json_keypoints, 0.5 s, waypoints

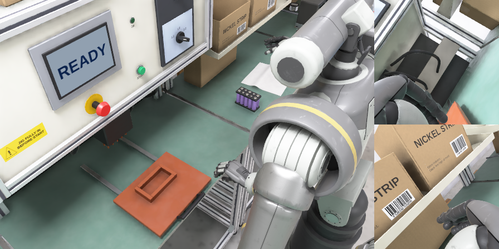R 499 -435 245, 81 47 -36, 47 -88 -9, 81, tips 13 -10 103, 18 89 104, 3 90 105, -11 90 102, -24 88 86. L 354 74 80, 62 12 -78, -77 27 -58, 6, tips 13 -30 104, 17 -48 105, 4 -49 105, -11 -49 102, -23 -51 91. Camera 29 630 915, 46 -56 -69, -79 -62 -3
{"right": {"points": [402.2, -491.0, 287.9, 475.4, -390.5, 249.7, 522.6, -478.8, 240.1], "thumb": [12.5, -10.4, 103.3], "index": [17.8, 89.0, 104.3], "middle": [3.3, 89.6, 105.3], "ring": [-10.6, 89.9, 102.2], "little": [-23.7, 87.8, 85.8]}, "left": {"points": [280.1, 60.0, 173.5, 344.4, 77.7, 72.9, 364.5, 70.8, 87.9], "thumb": [12.8, -30.2, 104.0], "index": [17.4, -48.3, 105.5], "middle": [3.6, -49.1, 104.9], "ring": [-10.5, -49.3, 102.4], "little": [-22.8, -50.5, 91.2]}}

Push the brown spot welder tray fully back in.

{"right": {"points": [402.8, -491.2, 288.0, 476.1, -390.7, 249.7, 523.2, -479.1, 240.2]}, "left": {"points": [257.1, 154.3, 140.7, 316.1, 175.1, 37.5, 337.3, 174.7, 52.8], "thumb": [12.8, -30.0, 103.7], "middle": [3.6, -49.7, 105.5], "ring": [-10.5, -48.7, 102.4], "little": [-22.7, -50.6, 91.2]}}
